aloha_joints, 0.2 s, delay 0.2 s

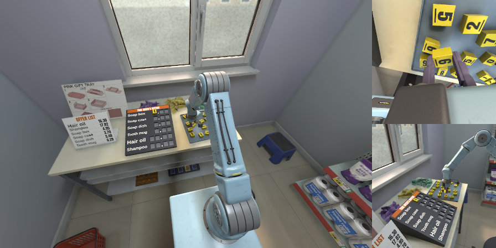R joints 1 47 2 97 -13 38 -43, 612 3 70, 5 0 -100, 58 -81 3, 32. Torso joints 524. Camera 19 168 732, 67 -14 -73, -21 -98 0
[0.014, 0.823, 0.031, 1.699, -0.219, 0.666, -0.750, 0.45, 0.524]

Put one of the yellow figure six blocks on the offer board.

[-0.130, 0.771, 0.067, 1.752, -0.296, 0.590, -0.779, 0.01, 0.524]
